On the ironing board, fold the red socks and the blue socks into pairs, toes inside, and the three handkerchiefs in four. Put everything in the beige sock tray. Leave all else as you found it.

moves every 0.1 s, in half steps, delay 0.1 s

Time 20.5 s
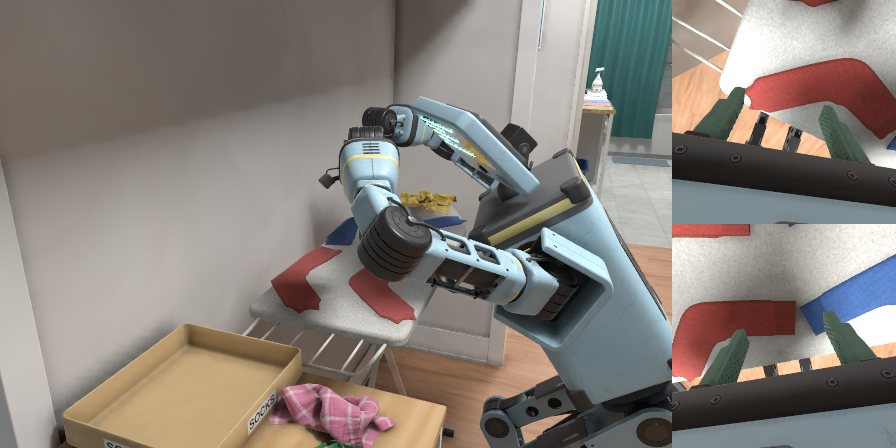C519 R527613609501600500541499591081e584580656 L513614530501600500506500600081e523586459

R406540491500510502490 L410538516502472500490
R412544492500510500500 L419540515502472502500e488514526
R422544496500510500494 L427544515500474502494e490512527
R436544496500510502500 L439542515500476502500
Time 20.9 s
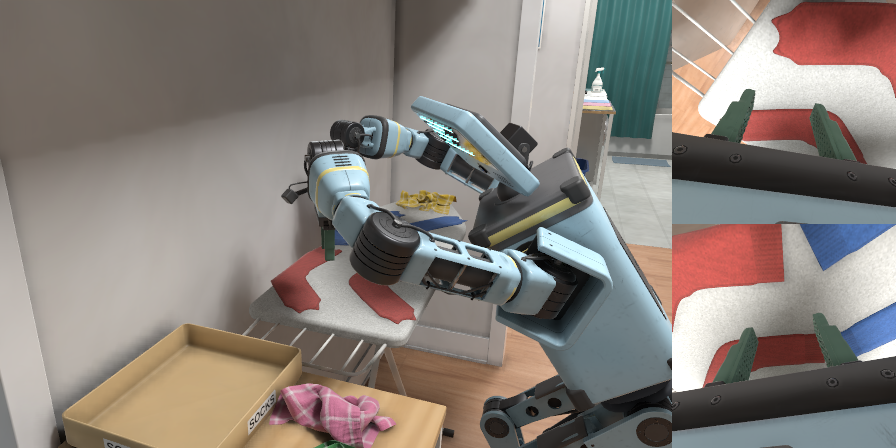C519 R508620608500600500547499588061e571585644 L496621532501600500488500599061e520590464

R446544497500508502500 L449542516502480502500
R456548499500506502500 L461544514502484502500
R466550499500506502500 L470548511500486500500
R474548500 L476548508500490500500
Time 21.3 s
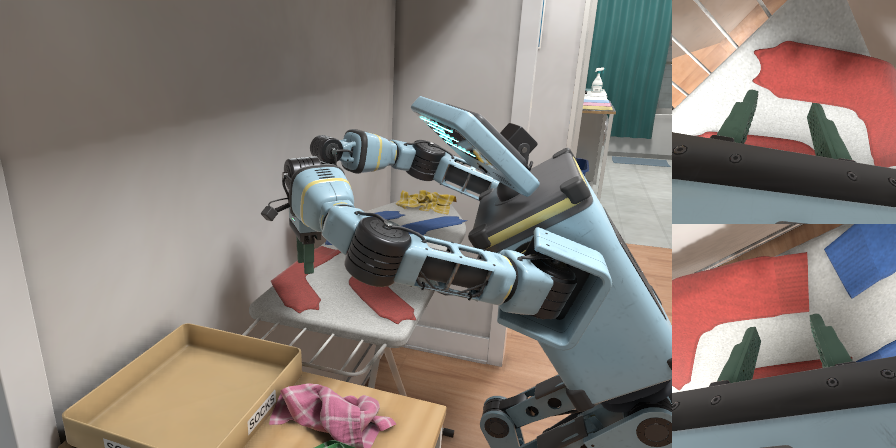C519 R495630607500600500553500585055e564591636 L483631535500600500471500596055e518594470

R480542501500502500500 L483544505502492500500
R486536500500502500500 L487536504500494502500
R490530498500502500500 L489528504500496502500
R494518501 L495518503500498500500
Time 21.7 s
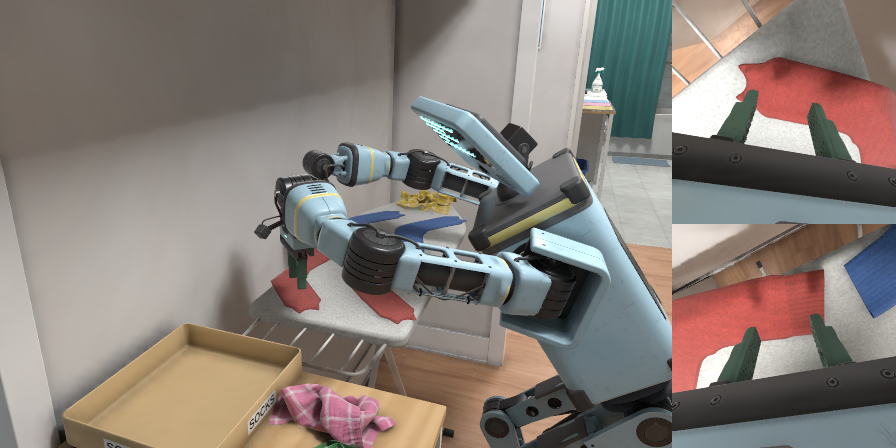C519 R489640607500600500555500583055e561597633 L478641537500600500464500593055e516599472

L498506500
R500500500
hold
hold
hold
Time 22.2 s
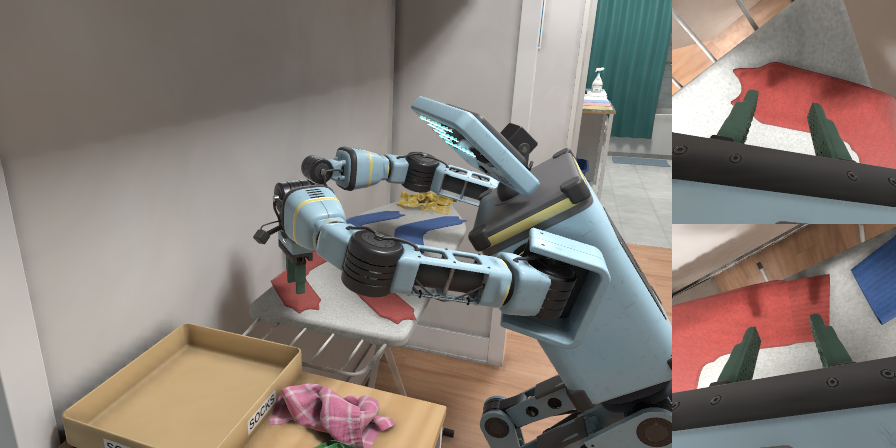C519 R488644607500600500556500583055e560598632 L477644537500600500463500593055e516600472

E491499
E467497
E436495
E412493
E408493
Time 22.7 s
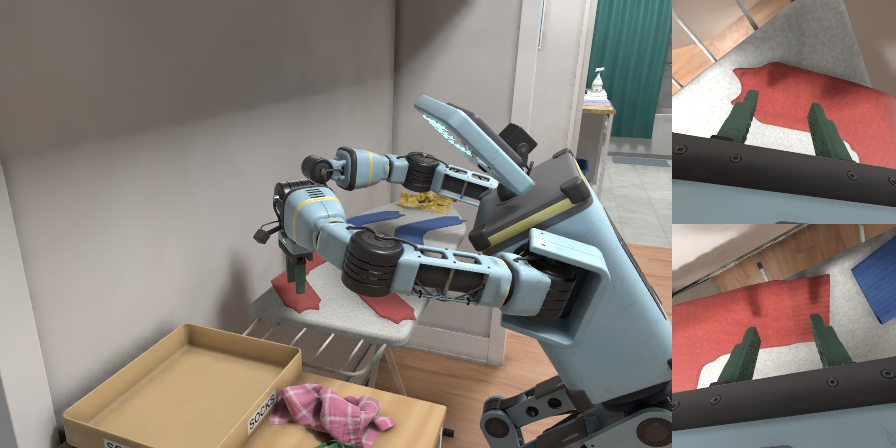C519 R488644607500600500556500583055e560598632 L477644537500600500463500593055e516600472

E427494
hold
hold
hold
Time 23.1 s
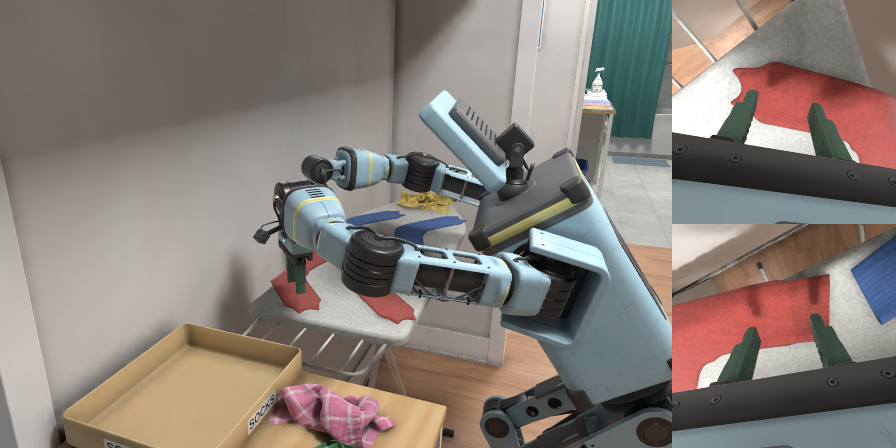C519 R488644607500600500556500583055e560598632 L477644537500600500463500593055e516600472

hold
hold
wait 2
R502508499 L506508500e502498493
R503518501 L513518500e503498489
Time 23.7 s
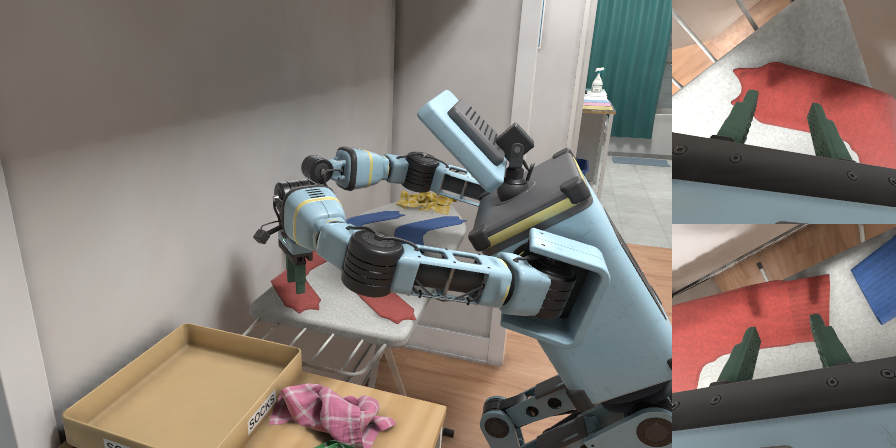C519 R488644607500600500556500583055e560598632 L477644537500600500463500593055e516600472

R503522503 L513520500e501508489
R503520503 L510518499e501510489
R503510501 L508512499
R502502499501502502500
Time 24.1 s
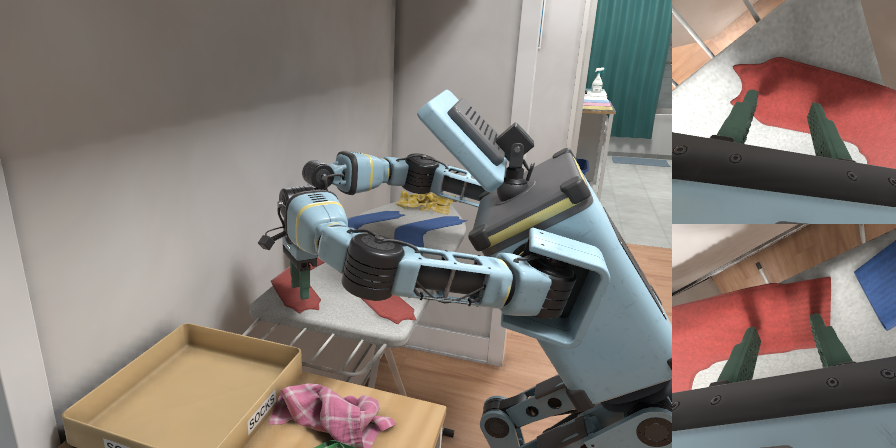C519 R489648608500600500556500583055e561600634 L480648537500600500463500593055e516601470

R500500500
R501500502500500500500
hold
R500502500 L500502500
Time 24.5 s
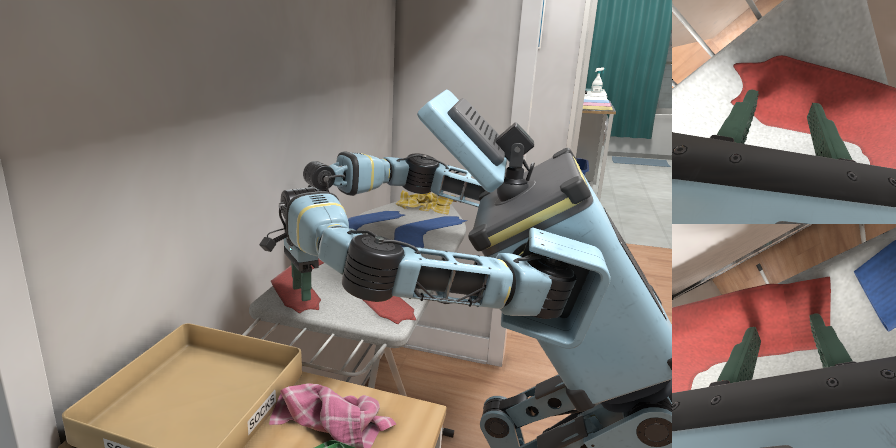C519 R489648608499600500556500583055e561600635 L480648537500600500463500593055e516601470

R499504498 L500504500
R500506500 L500506500
R500506500 L500506500
R500506500 L500506500
